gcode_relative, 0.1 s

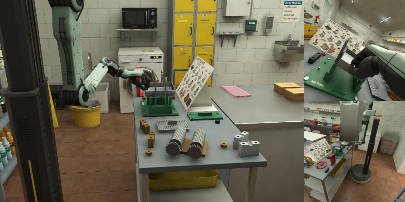R 420 338 997, 46 10 -88, 89 -10 45, 0, tips 20 50 148, 31 66 150, 9 67 149, -13 45 71. Base. Camera 266 -1195 1460, 12 93 -33, 99 -13 0

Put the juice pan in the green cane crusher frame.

G91 G1 X-0.3 Y-1.2 Z-1.0 A-0.3 B-0.1 C0.0 S0.0
